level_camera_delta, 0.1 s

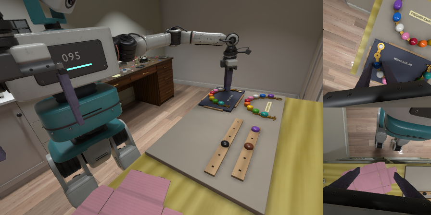R -260 167 250, 0 100 0, 72 0 69, 128. L 349 351 844, 0 100 0, -13 0 -99, 38. Base. Camera 1221, -5 47 88, 99 10 0

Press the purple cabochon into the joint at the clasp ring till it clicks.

R500500500 L500486500500500500500 B500500500
